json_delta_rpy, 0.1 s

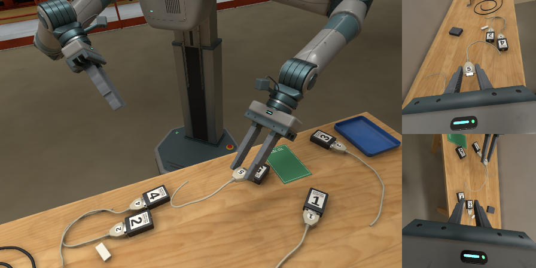R 662 174 278, 19 62 -76, 73 43 53, 30. L 655 515 159, 68 -26 -68, -48 -87 -14, 38. Camera 1059 636 645, -66 -37 -65, -43 90 -7

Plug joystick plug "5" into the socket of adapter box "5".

{"right": {"position": {"x": 0.3, "y": 6.2, "z": 2.2}, "rotation": {"roll": -0.5, "pitch": -1.4, "yaw": 0.8}}, "left": {"position": {"x": -1.6, "y": -18.5, "z": 10.5}, "rotation": {"roll": 1.7, "pitch": -1.2, "yaw": -1.6}, "grip": 0.22}}
